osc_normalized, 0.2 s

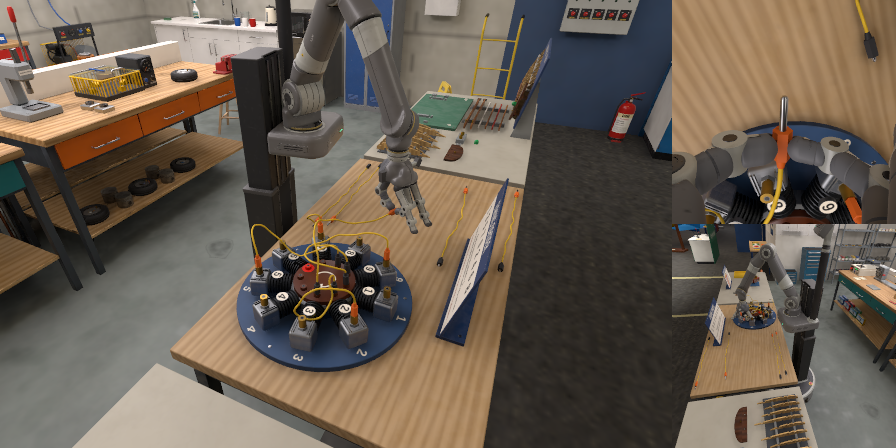R 436 -233 997, 4 -2 -100, 81 -59 4, 7, tips 0 -18 158, 30 107 171, 0 13 160, -30 109 169. Base. Camera 571 -1275 1644, -25 79 -56, 96 29 0

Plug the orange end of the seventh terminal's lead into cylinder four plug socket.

[-0.117, -0.178, 0.199, -0.007, 0.006, -0.309, 1.00, 0.000, 0.000, 0.000, 0.000, -0.009, 0.012, 0.000, -0.006, 0.001, 0.000, -0.037, 0.024, 0.000, 0.000, 0.000]
